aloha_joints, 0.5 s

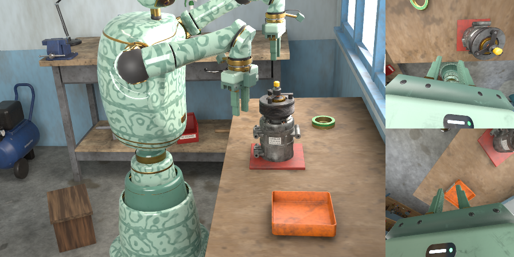R joints 135 67 -114 104 147 -120 104, 450 -378 302, -2 0 -100, 47 88 -1, 30. L joints 127 17 -102 83 153 -111 91, 503 59 341, 0 0 -100, -15 -99 0, 38. Torso joints 293. Base. Camera 680 -1615 797, -27 88 -40, 96 26 -7
[2.223, 0.292, -1.773, 1.442, 2.672, -1.937, 1.582, 0.35, 2.365, 1.165, -1.985, 1.813, 2.568, -2.100, 1.822, 0.27, 0.293, 0.000, 0.000, 0.000]

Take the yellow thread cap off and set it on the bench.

[2.144, -0.102, -1.714, 0.976, 2.688, -2.021, 1.458, 0.35, 2.366, 1.165, -1.984, 1.813, 2.570, -2.102, 1.821, 0.27, 0.293, 0.000, 0.000, 0.000]
